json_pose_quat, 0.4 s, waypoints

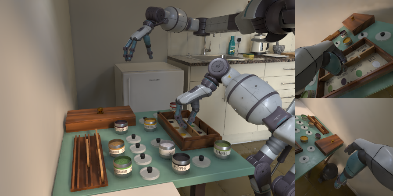R 659 -417 1053, 1 0 -100, 94 34 1, 119, tips 21 -14 152, 30 130 154, 6 130 155. L 561 2 822, 5 0 -100, -100 2 -5, 1, tips 21 -46 152, 34 -68 154, 9 -68 154. Base. Camera 940 857 1196, -23 -93 -28, -97 25 -1
{"right": {"position": [0.659, -0.417, 1.053], "rotation": [0.001, 0.573, 0.819, 0.003], "gripper": 0.119, "thumb": [0.021, -0.014, 0.152], "index": [0.030, 0.130, 0.154], "middle": [0.006, 0.130, 0.155]}, "left": {"position": [0.561, 0.002, 0.822], "rotation": [0.018, -0.699, 0.714, -0.017], "gripper": 0.001, "thumb": [0.021, -0.046, 0.152], "index": [0.034, -0.068, 0.154], "middle": [0.009, -0.068, 0.154]}, "base": [0.000, 0.000, 0.000]}

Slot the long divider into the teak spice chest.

{"left": {"position": [0.562, 0.002, 0.818], "rotation": [0.018, -0.699, 0.714, -0.018], "gripper": 0.004, "thumb": [0.021, -0.045, 0.153], "index": [0.034, -0.070, 0.154], "middle": [0.009, -0.069, 0.155]}}
